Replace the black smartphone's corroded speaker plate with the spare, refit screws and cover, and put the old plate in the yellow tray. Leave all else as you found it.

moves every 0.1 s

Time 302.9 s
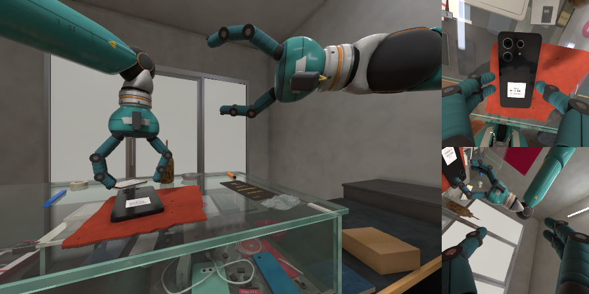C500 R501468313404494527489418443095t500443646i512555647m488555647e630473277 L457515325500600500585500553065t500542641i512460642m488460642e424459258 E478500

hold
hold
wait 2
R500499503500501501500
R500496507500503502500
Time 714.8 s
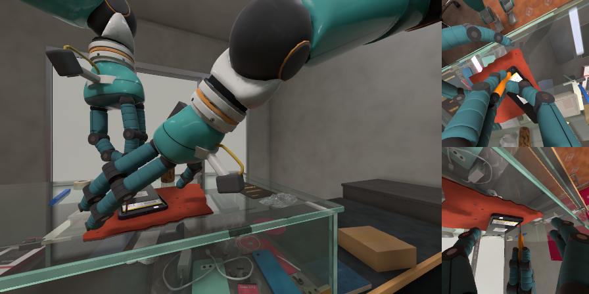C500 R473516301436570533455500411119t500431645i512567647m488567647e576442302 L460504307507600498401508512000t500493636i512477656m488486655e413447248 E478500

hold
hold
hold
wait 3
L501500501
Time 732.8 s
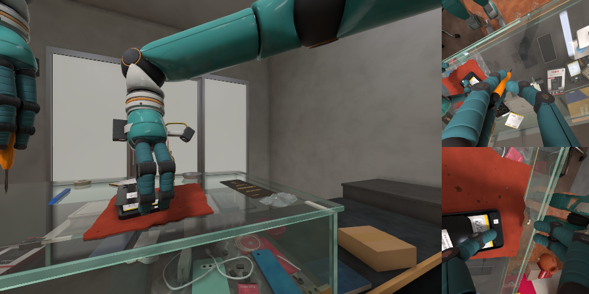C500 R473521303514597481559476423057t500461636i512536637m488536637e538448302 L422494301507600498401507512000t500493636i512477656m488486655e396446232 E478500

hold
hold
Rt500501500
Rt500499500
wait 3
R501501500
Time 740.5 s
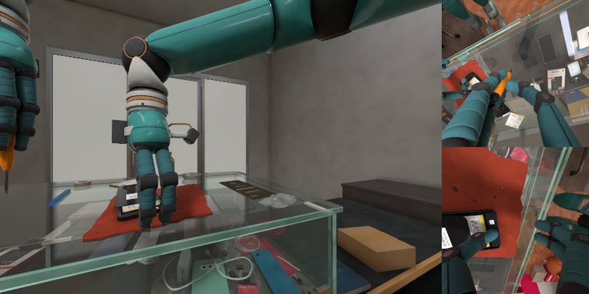C500 R473523301507599490560488421057t500464636i512538640m488538640e542445302 L422494301507600498401507512000t500493636i512477656m488486655e396446232 E478500

hold
R498508504
R498509504
R497509504
Rt500481504
R498508504
Rt500480504
Rt500479504
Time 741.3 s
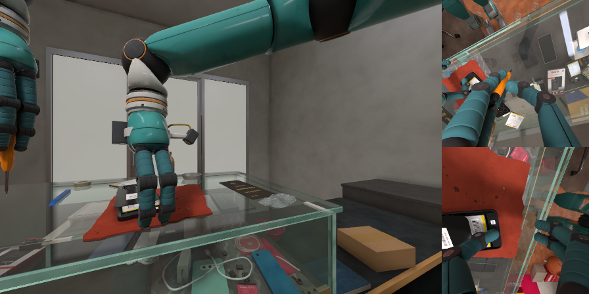C500 R473523302507599490560488421056t500465636i512538640m488538640e542446302 L422494301507600498401507512000t500493636i512477656m488486655e396446232 E478500

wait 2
Rt500478503
R498509504
R497509505t500478503
hold
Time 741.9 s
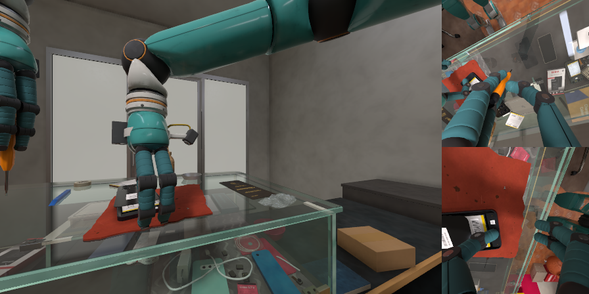C500 R473523302507599490560488421058t500463636i512538640m488538640e542446303 L422494301507600498401507512000t500493636i512477656m488486655e396446232 E478500

R497509505t500478503
hold
hold
hold
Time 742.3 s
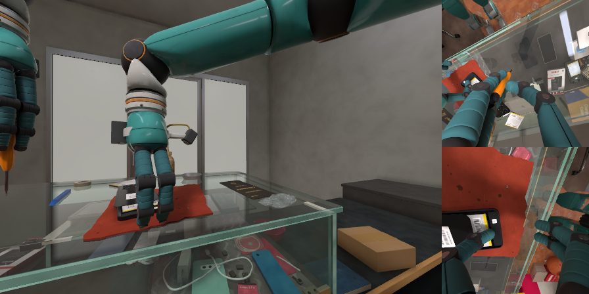C500 R472523302507599491560488421063t500458636i512538640m488538640e541446302 L422494301507600498401507512000t500492636i512477656m488486655e396446232 E478500

Rt500486503
Rt500487503
Rt500488503
Rt500488503
Rt500489503
R500508503
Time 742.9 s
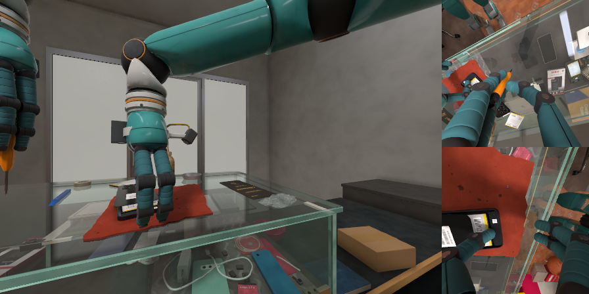C500 R472523303506599491560489421062t500459637i512538640m488538640e541446302 L422494301507600498401507512000t500493636i512477656m488486655e396446232 E478500

R501506503t500490504
R501504502
R501503502t500490503
R500502503497500498500t500491502
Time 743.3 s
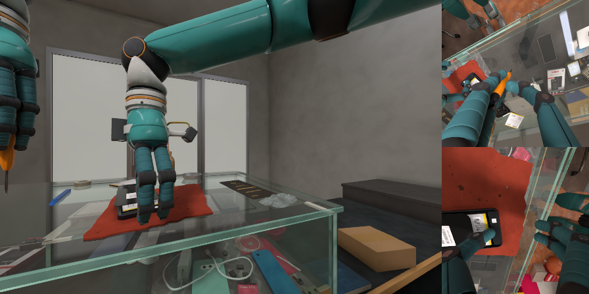C500 R472522302507599490560488421063t500458639i512538640m488538640e542446302 L422494301507600498401507512000t500493636i512477656m488486655e396446232 E478500

R500500503497500497500t500492501
R499499503495500496500t500493501
R499497503494500496500t500496500
R499497503493500495500t500498500
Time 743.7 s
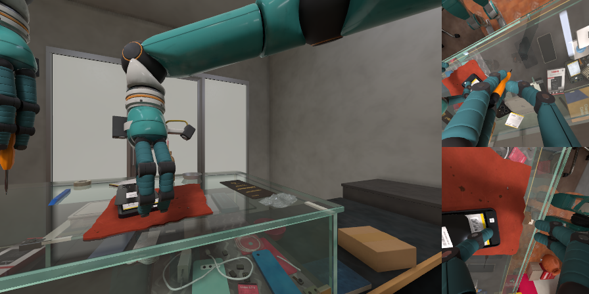C500 R472520303513598484559479422067t500454640i512538640m488538640e539448302 L422494301507600498401507512000t500492636i512477656m488486655e396446231 E478500

R499498502493500495500t500500499
R499500501495500497500t500501499
R500501500t500503499
Rt500505499
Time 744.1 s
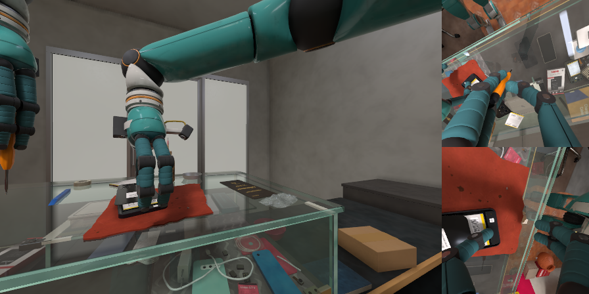C500 R472520303516596478558473424065t500456639i512538640m488538640e536450302 L422494301507600498401507512000t500492636i512477656m488486655e396446231 E478500

Rt500505499
hold
hold
hold
hold
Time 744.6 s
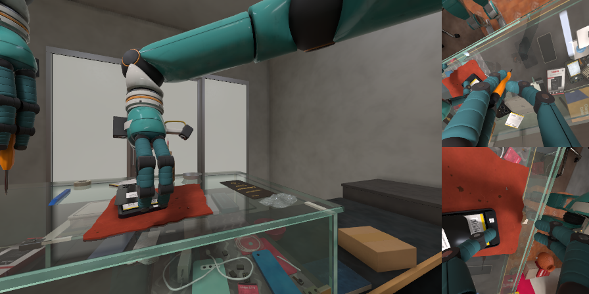C500 R472520303516596478558473423061t500460638i512538640m488538640e536450302 L422494301507600498401507512000t500493636i512477656m488486655e396446231 E478500

R500501501504500503500t500502498i500498497m500498497e505492499
R499502502509500506500t500503501i500498500m500498500
R499502501508500505500t500509499i500494499m500494499
R500503500505500504500t500502499i500500499m500500499
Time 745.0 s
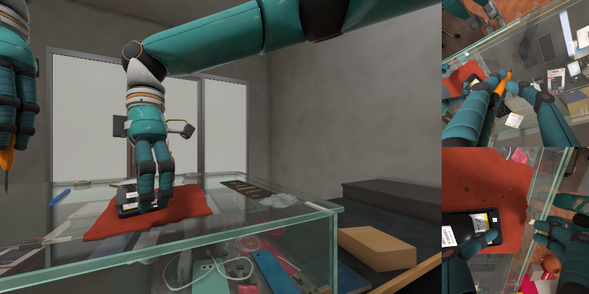C500 R472520304510599487560483422054t500464638i512536639m488536639e539447301 L422494301507600498401507512000t500493636i512477656m488486655e396446231 E478500

R500504501504500503500t500504499i500496499m500496499
R500504501504500503500t500508498i500493498m500493498
R499504500503500503500t500497500i500501500m500502500
R500503500503500503500t500494499i500504499m500504499
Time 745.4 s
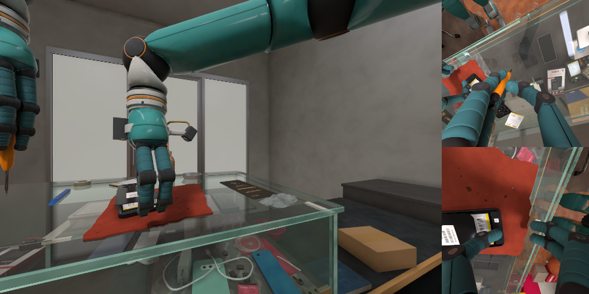C500 R471522304505600493560491421044t500470636i512531637m488531637e542445302 L422494301507600498401507512000t500492636i512477656m488486655e396446231 E478500

R500504500504500502500
R500503501504501502500
hold
R500501500
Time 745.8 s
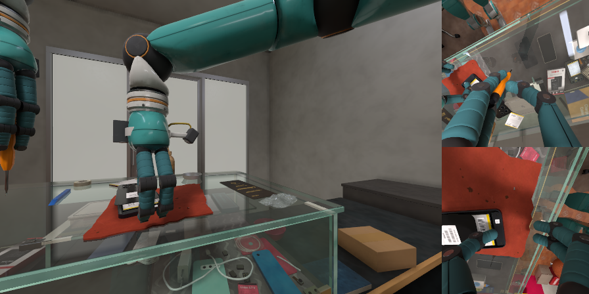C500 R472523305502600497560496420055t500463635i512536636m488536636e543444302 L422494301507600498401507512000t500493636i512477656m488486655e396446231 E478500

hold
hold
hold
R500501500500499500500
R501502500500498500500
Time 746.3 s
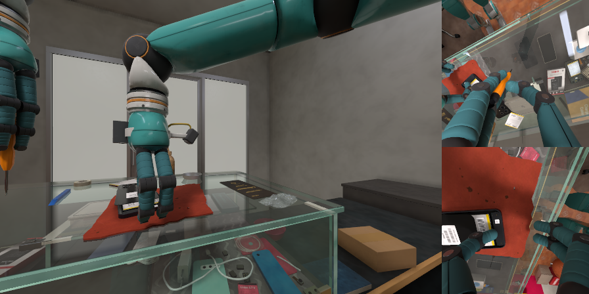C500 R471523304502600497560496420056t500463635i512536636m488536636e543445302 L422494301507600498401507512000t500493636i512477656m488486655e396446231 E478500

R501502499
hold
R500502500
hold
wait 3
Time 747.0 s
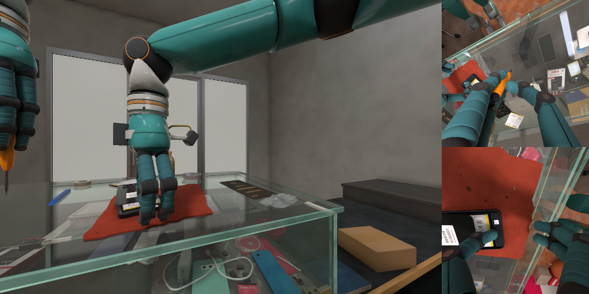C500 R472524304502600497561497421055t500463635i512536636m488536636e543445302 L422494301507600498401507512000t500492636i512477656m488486655e396446231 E478500

Rt500499500
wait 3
R500500500
hold
R500499501t500498501
R499499501
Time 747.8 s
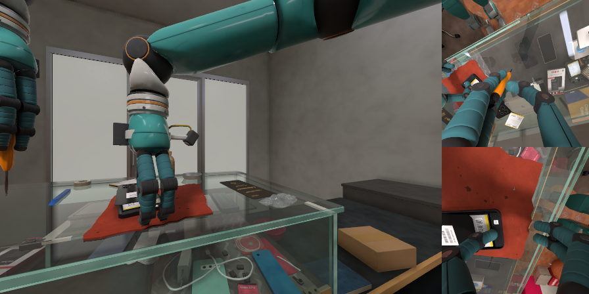C500 R472524304502600497561496421056t500463635i512536636m488536636e543445302 L422494301507600498401507512000t500493636i512477656m488486655e396446232 E478500

R499500501t500499501
Rt500501500
R500502500
hold
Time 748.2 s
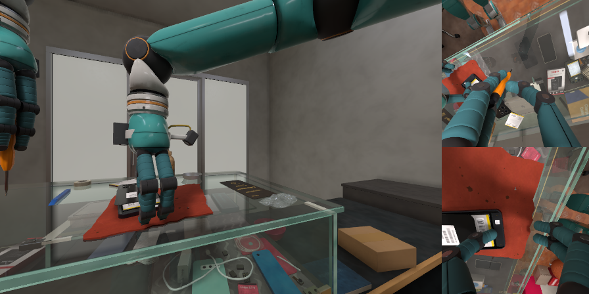C500 R471524305502600497561496421056t500462635i512536636m488536636e543445302 L422494301507600498401507512000t500492636i512477656m488486655e396446231 E478500

hold
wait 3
R501498499
R502495498
R503493496e503492498
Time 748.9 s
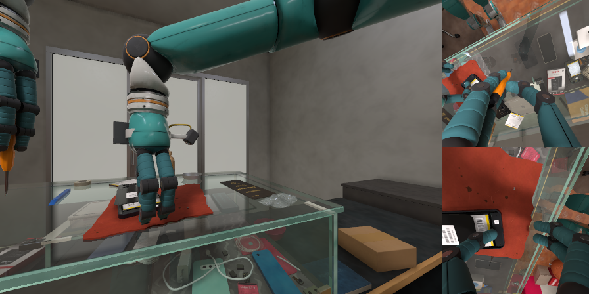C500 R472523304502600497561496421056t500463635i512536636m488536636e544445302 L422494301507600498401507512000t500493636i512477656m488486655e396446231 E478500

R504493494
R503496496
hold
hold
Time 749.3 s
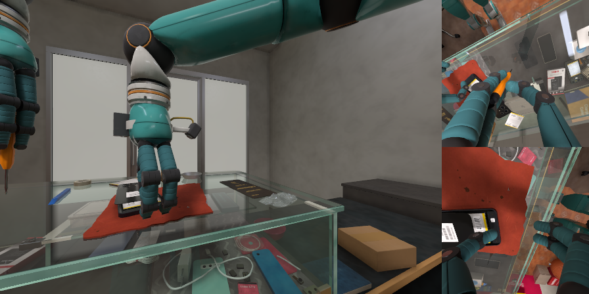C500 R473521303502600497561496421056t500463635i512536636m488536636e545442302 L422494301507600498401507512000t500493636i512477656m488486655e396446231 E478500

hold
Rt500496505i500505506m500505506
R500500499t500497506
hold
R501500499
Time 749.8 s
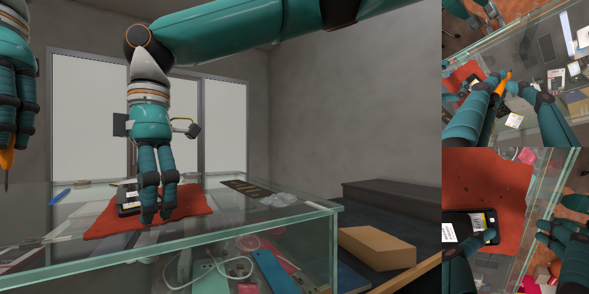C500 R473521302503600497561496421064t500459641i512541642m488541642e545442302 L422494301507600498401507512000t500492636i512477656m488486655e396446232 E478500

R501501499
R501501499
Rt500499500
hold
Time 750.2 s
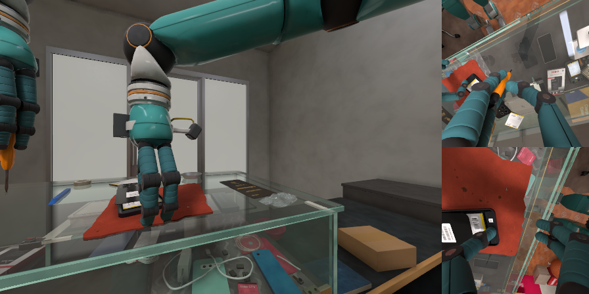C500 R474521302503600497561496421064t500459642i512541642m488541642e545442302 L422494301507600498401507512000t500492636i512477656m488486655e396446232 E478500

hold
Rt500499500
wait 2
R500501500
R500502500
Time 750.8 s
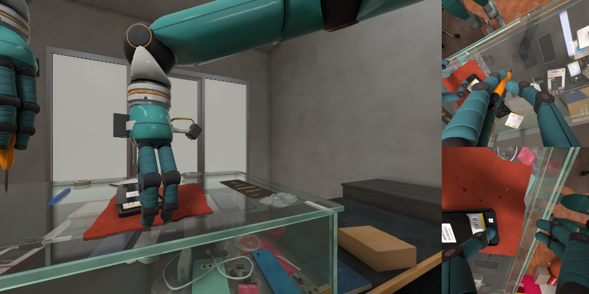C500 R474521302502600497561496421066t500458642i512541642m488541642e545442302 L422494301507600498401507512000t500493636i512477656m488486655e396446232 E478500

R500502500
R500502500
hold
R500502500
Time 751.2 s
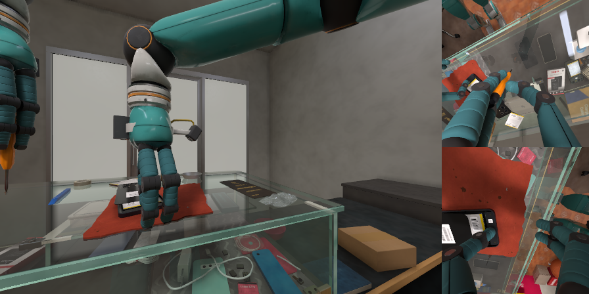C500 R473522302502600497561497421066t500458641i512541642m488541642e545442302 L422494301507600498401507512000t500492636i512477656m488486655e396446232 E478500

hold
hold
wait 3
R500501500
R500500500
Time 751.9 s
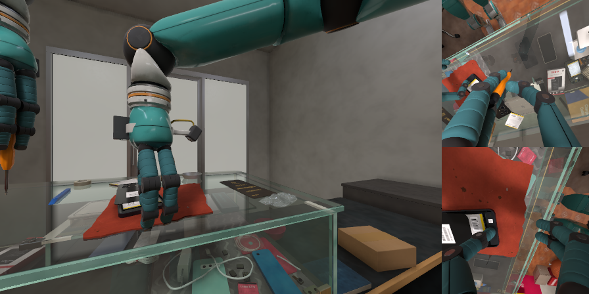C500 R473522302502600498561497421066t500458641i512541642m488541642e545442302 L422494301507600498401507512000t500493636i512477656m488486655e396446232 E478500

hold
R499499501
hold
R499500501
